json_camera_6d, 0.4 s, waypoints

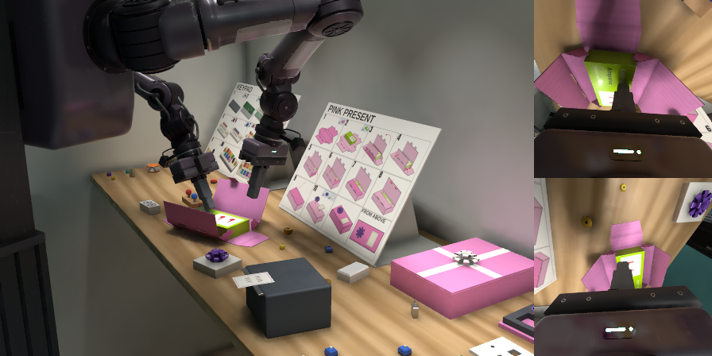R -31 32 1299, -27 93 25, -63 2 -77, 0. L -140 63 1388, 37 93 -6, 64 -22 74, 0. Base. Camera 1265, -2 -96 -27
{"right": {"position": [-0.031, 0.032, 1.299], "rotation": [0.726, 0.367, -0.582, -0.632, 0.024, -0.774], "gripper": 0.000}, "left": {"position": [-0.140, 0.063, 1.388], "rotation": [-0.669, 0.311, 0.674, 0.641, -0.216, 0.736], "gripper": 0.000}, "base": [0.000, 0.000, 0.000]}

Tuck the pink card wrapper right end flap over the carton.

{"right": {"position": [0.007, 0.056, 1.321], "rotation": [0.725, 0.315, -0.613, -0.619, -0.093, -0.780], "gripper": 0.000}, "left": {"position": [-0.183, 0.069, 1.364], "rotation": [-0.641, 0.298, 0.707, 0.639, -0.305, 0.707], "gripper": 0.000}, "base": [0.000, 0.000, 0.000]}
